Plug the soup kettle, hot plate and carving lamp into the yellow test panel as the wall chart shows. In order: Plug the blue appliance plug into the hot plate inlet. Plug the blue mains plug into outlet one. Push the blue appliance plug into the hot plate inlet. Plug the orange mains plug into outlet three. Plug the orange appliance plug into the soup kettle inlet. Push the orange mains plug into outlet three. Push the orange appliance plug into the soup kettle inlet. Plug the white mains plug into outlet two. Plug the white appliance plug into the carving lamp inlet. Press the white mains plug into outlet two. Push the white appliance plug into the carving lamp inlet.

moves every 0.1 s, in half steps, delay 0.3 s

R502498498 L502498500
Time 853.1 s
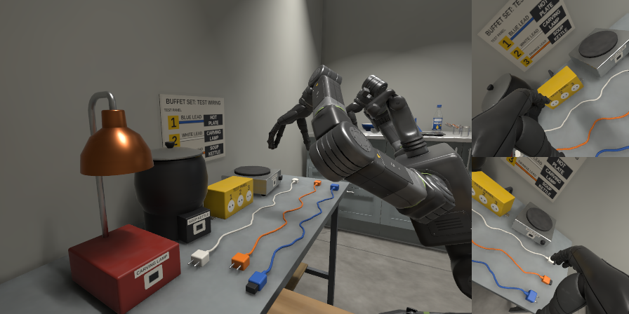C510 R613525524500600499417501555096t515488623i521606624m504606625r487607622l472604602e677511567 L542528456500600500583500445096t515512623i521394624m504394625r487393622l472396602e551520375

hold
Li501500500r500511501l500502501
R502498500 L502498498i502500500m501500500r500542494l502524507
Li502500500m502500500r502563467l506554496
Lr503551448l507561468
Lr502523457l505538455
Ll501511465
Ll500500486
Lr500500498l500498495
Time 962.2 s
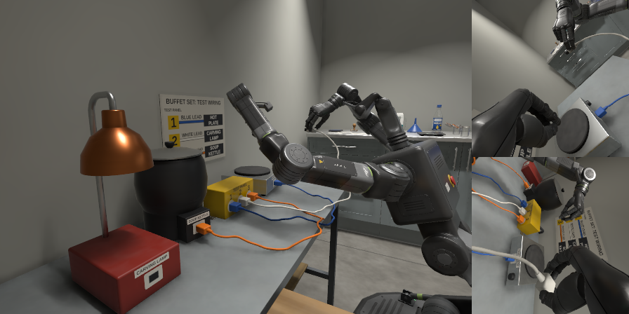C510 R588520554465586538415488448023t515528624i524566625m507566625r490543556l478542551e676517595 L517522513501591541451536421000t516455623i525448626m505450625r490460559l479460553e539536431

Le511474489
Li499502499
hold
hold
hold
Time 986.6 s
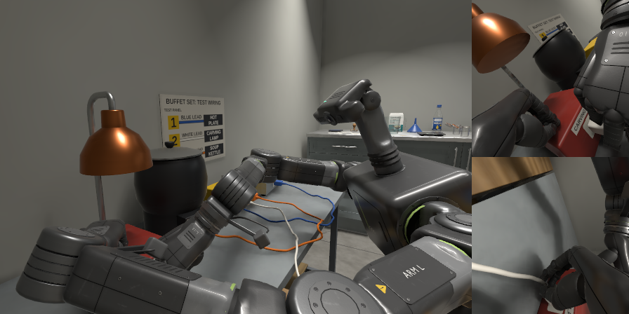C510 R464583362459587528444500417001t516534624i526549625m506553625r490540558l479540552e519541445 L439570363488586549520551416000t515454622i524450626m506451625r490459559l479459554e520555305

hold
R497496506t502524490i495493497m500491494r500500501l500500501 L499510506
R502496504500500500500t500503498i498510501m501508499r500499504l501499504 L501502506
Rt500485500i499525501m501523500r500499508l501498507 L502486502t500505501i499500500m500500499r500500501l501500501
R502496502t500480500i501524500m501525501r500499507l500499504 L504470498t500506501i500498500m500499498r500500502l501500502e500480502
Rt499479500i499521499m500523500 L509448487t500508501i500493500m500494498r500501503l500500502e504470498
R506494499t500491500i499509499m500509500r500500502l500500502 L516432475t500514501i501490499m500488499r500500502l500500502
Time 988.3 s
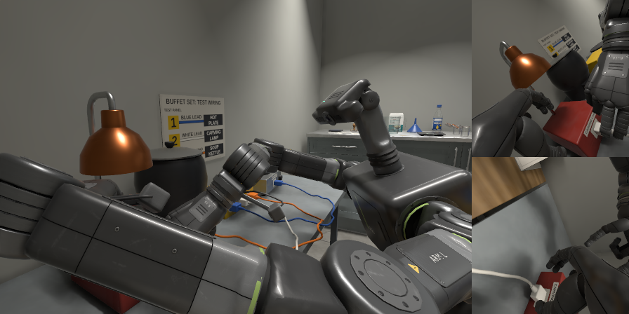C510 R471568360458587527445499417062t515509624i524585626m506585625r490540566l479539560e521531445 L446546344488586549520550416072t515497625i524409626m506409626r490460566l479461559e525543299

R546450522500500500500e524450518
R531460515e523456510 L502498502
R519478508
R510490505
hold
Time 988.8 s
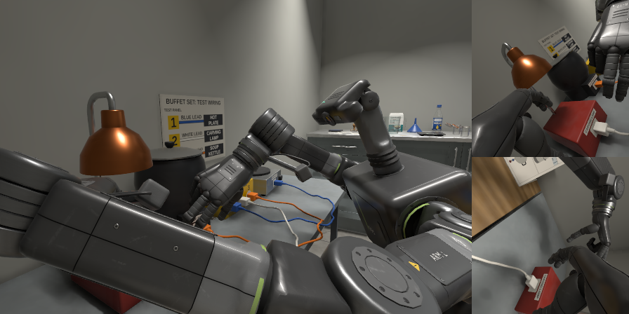C510 R484551366458587527445499417083t515498624i524596626m506596625r490540566l479539560e527516451 L446545343488587549520550416084t515503624i524404626m506404625r490460566l479461559e525543299

hold
hold
hold
hold
hold
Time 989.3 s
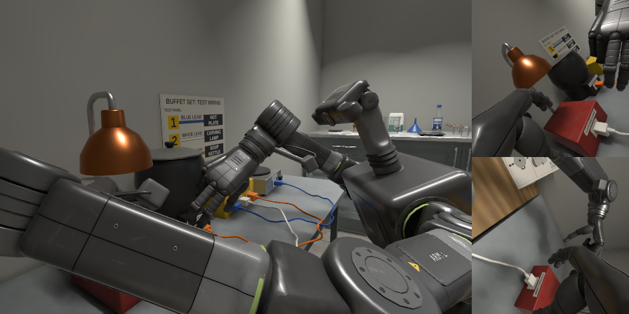C510 R486549367458587527445499417083t515498624i524596626m506596625r490540566l479539560e529513452 L446545343488587549520550416084t515503624i524404626m506404625r490460566l479461559e525543299

hold
hold
hold
hold
hold
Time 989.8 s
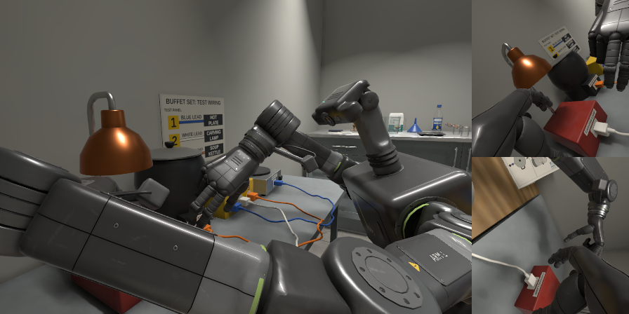C510 R486549367458587527445499417083t515498624i524596626m506596625r490540566l479539560e529513452 L446545343488587549520550416084t515503624i524404626m506404625r490460566l479461559e525543299

hold
hold
hold
hold
hold
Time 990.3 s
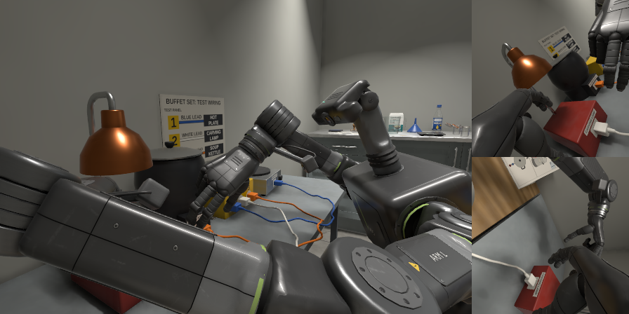C510 R486549367458587527445499417083t515498624i524596626m506596625r490540566l479539560e529513452 L446545343488587549520550416084t515503624i524404626m506404625r490460566l479461559e525543299

done
